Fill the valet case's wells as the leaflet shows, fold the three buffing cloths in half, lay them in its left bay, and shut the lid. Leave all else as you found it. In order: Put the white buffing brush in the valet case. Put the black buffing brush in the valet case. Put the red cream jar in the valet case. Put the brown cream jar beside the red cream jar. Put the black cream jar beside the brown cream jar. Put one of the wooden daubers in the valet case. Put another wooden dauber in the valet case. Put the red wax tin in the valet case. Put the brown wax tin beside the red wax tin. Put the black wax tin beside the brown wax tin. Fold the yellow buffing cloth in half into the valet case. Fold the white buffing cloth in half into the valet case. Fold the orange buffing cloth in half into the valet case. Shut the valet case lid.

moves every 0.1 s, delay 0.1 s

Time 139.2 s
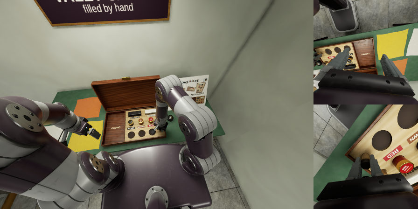C555 R508701330500600500411500545027e512573324 L411638299500600500402500521094e444532262 E492555

R501505499
R501504499
R500503499
R501499499
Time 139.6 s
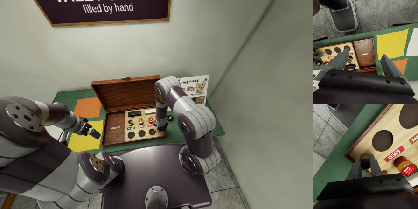C555 R508703331500600500411500545027e512575325 L411638299500600500402500521094e444532262 E492555

R501499500
hold
hold
hold
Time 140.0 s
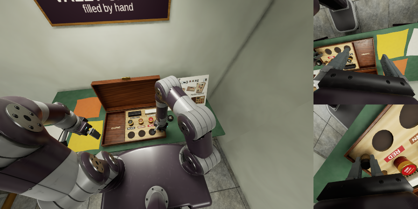C555 R508703330500600500411500545027e512575324 L411638299500600500402500521094e444532262 E492555

hold
R500499499500500500515
hold
hold
hold
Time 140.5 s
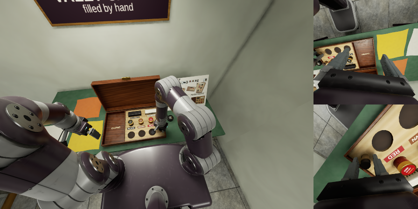C555 R508702330500600500411500545042e511575324 L411638299500600500402500521094e444532262 E492555

R501498500
R501492500e506494491 Le500499500
R501485499e508487487
R501477499
R504473500500499500503
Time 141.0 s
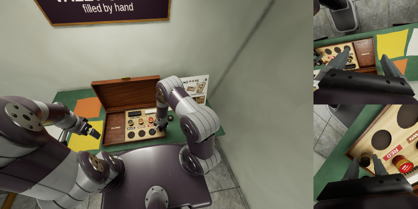C555 R508699330500600500411500545042e513572321 L411638299500600500402500521094e444532262 E492555

R510472504500498500500
R518476510500497500504
R528486516500494500500
R536495520500492500505
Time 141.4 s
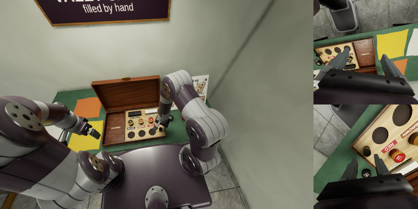C555 R511689332500600500410500543049e519563318 L411638299500600500402500521094e444532263 E492555

R539499523500491500500
R541500524500491499505
R541500524501492499500
R541500523501492499505
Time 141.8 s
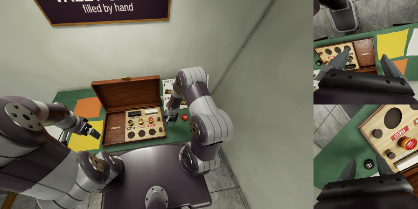C555 R527687342499600500405499531059e532562322 L411638299500600500402500521094e444532262 E492555

R541500523500491499500
R541500524500491499505
R541500524501491499500
R541500523501491499505
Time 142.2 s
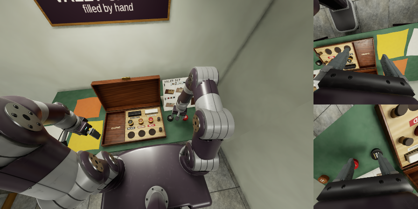C555 R543687352499600500402499519069e544564326 L411638299500600500402500521094e444532262 E492555

R540501522500491499500
R537504521500492499500
R529513517501494499500
R520521512501496499500
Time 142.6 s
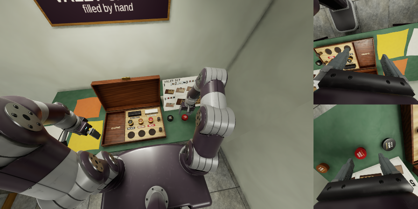C555 R559688361498600500400498507074e554568330 L411638299500600500402500521094e444532262 E492555

R510527505
R504528501500499499503
R500523500
R499515499
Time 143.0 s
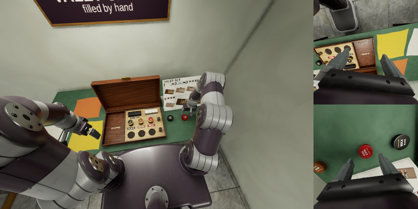C555 R565698364499600500400499503075e558578334 L411638299500600500402500521094e444532262 E492555

R500507499
hold
hold
hold
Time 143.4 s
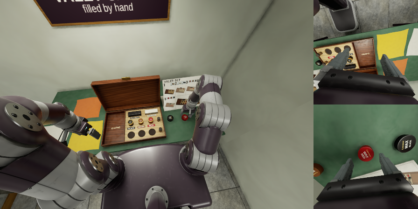C555 R565702364499600500400499503077e558581336 L411638299500600500402500521094e444532262 E492555

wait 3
R499499499
hold
hold
R500502498
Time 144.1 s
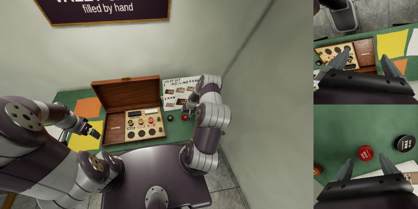C555 R564702365499600500400499503077e558581336 L411638299500600500402500521094e444532262 E492555

R500507498
R500512499
R500515499
R499516500501501500500
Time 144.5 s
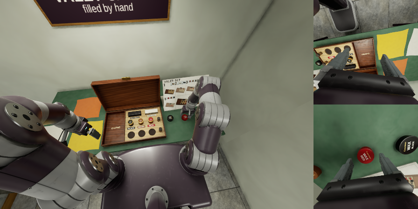C555 R564705364499600500400499503077e558584337 L411638299500600500402500521094e444532262 E492555

R499515499
R500512499
R500509499500500499500
hold
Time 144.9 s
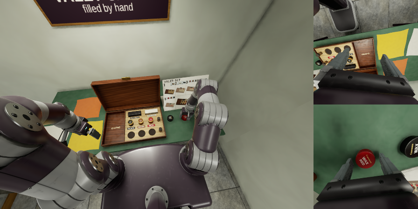C555 R564713364499600500400499504077e559590338 L411638299500600500402500521094e444532262 E492555

hold
R500499499
R500499499501500500495
R500499499
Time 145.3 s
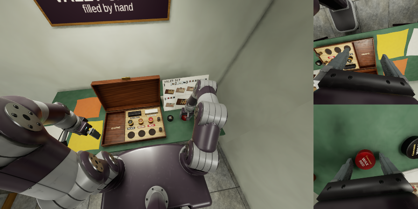C555 R564713364500600500400500504077e558591339 L411638299500600500402500521094e444532262 E492555

R500499499500500500495
hold
R500499499500500500495
hold
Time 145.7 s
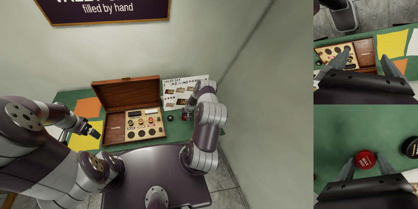C555 R564713364500600500400500504062e558591339 L411638299500600500402500521094e444532262 E492555

R500499499500500500495
hold
R500499499500500500495
hold
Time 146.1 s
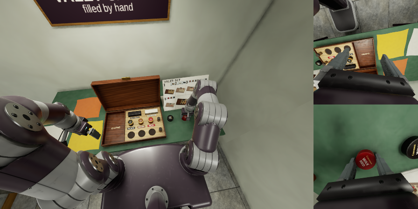C555 R564713364500600500400500504056e558591339 L411638299500600500402500521094e444532262 E492555

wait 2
R500493499500500500495
R500485499
R500476499500500500504
R499470498
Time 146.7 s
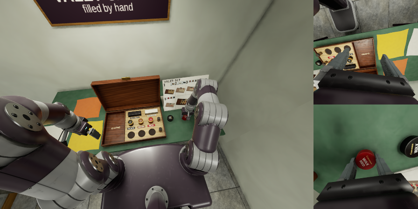C555 R564711364500600500400500504056e558588338 L411638299500600500402500521094e444532262 E492555

R499463498
R497459497
R490464494500501500500
R481473490500502500500
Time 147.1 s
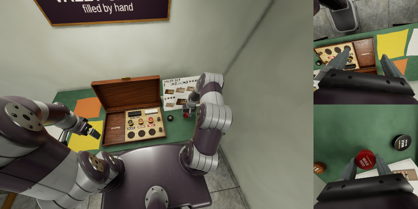C555 R564696364500600501400500504055e557576333 L411638299500600500402500521094e444532262 E492555

R471484485500504501500
R464492482499505501500
R460497479499505501500
R458499478500506501500
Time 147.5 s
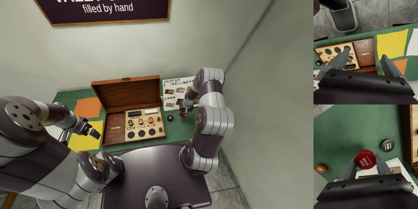C555 R553688359500600501400500509055e549567329 L411638299500600500402500521094e444532262 E492555

R457500478500506501500
R457500478500506501500
R457500478500505501500
R457500478499505501500
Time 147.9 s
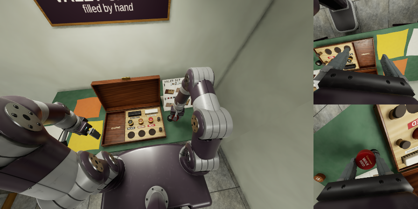C555 R535688350500600501402500517055e537565326 L411638299500600500402500521094e444532262 E492555

R457499478499506501500
R457499478500506501500
R457500477500506501500
R457500477500505501500
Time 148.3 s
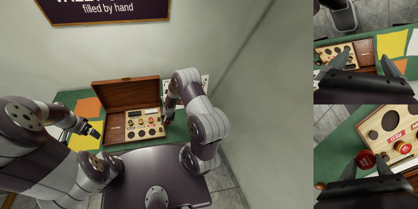C555 R518688341501600501403501525055e524564321 L411638299500600500402500521094e444532262 E492555

R457500477499505501500
R458501478499506501500
R462505480499505502500
R468511483500504502500
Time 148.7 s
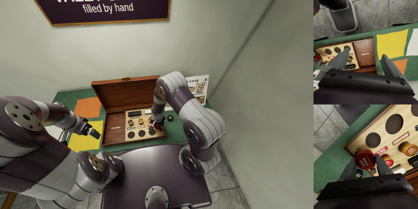C555 R500688332501600501406501533055e512564315 L411638299500600500402500521094e444532262 E492555

R481520490500503501500
R492525496
R498523499
R500517499
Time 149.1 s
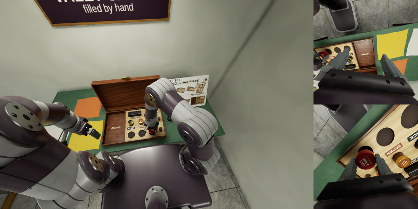C555 R492696328500600500407500537055e504571315 L411638299500600500402500521094e445532263 E492555

R501509499
hold
hold
hold
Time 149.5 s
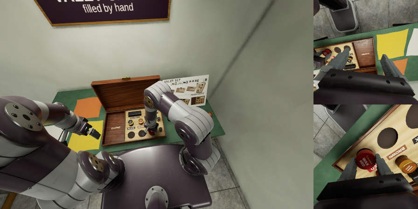C555 R491701328500600500407500537055e502575316 L411638299500600500402500521094e444532262 E492555

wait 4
R502500500
hold
hold
hold
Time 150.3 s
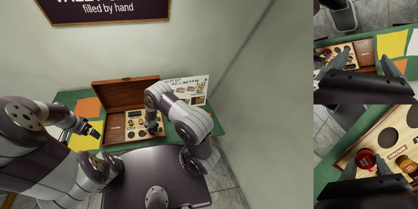C555 R491701328500600500407500537055e502575316 L411638299500600500402500521094e444532262 E492555

R501501499
R501503499
R502504500
R502503500
R502502500
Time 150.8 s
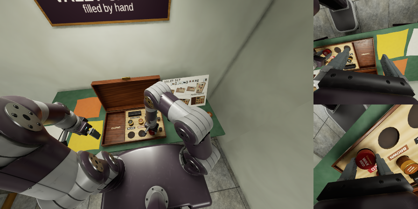C555 R492702328500600500407500537055e502576317 L411638299500600500402500521094e444532262 E492555

hold
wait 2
R500499499
R500500499
R500501499
